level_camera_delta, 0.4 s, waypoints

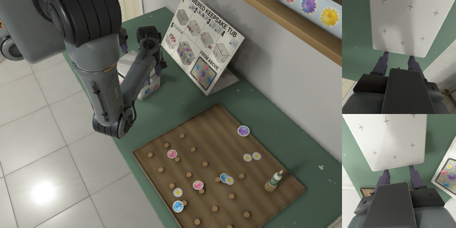R -87 801 779, 2 100 0, 69 -1 73, 55. L -245 803 924, 0 100 1, -68 1 -73, 56. Base. Camera 923, -1 81 59, 100 1 0

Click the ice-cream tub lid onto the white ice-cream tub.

R492516501501502497500 L500522499500502494499 B500500500
